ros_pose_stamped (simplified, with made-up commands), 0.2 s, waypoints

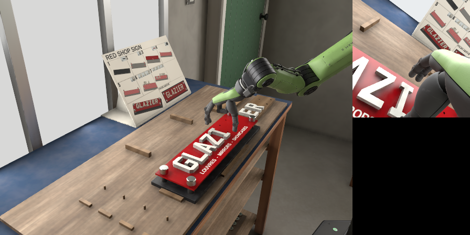R 512 -491 97, 1 0 -100, 20 -98 0, 81, tips 15 -2 125, 24 94 125, 7 95 125, -10 41 65. Base. Camera 1257 44 579, -63 -63 -45, -71 70 1
pose: {position: {x: 0.5121, y: -0.4911, z: 0.0971}, orientation: {x: -0.995, y: -0.101, z: -0.006, w: 0.000}}
gripper: {position: 0.0812}
thumb: {thumb_x: 0.0149, thumb_y: -0.0015, thumb_z: 0.1245}
index: {index_x: 0.0243, index_y: 0.0945, index_z: 0.1252}
middle: {middle_x: 0.0068, middle_y: 0.0948, middle_z: 0.1253}
ring: {ring_x: -0.0102, ring_y: 0.0409, ring_z: 0.0648}
base: {forward: 0.0000, left: 0.0000, turn_left: 0.000}

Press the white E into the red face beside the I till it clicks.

pose: {position: {x: 0.5160, y: -0.4701, z: 0.1089}, orientation: {x: -0.990, y: -0.144, z: 0.000, w: 0.001}}
gripper: {position: 0.0810}
thumb: {thumb_x: 0.0149, thumb_y: -0.0008, thumb_z: 0.1245}
index: {index_x: 0.0242, index_y: 0.0947, index_z: 0.1252}
middle: {middle_x: 0.0067, middle_y: 0.0957, middle_z: 0.1253}
ring: {ring_x: -0.0102, ring_y: 0.0405, ring_z: 0.0656}
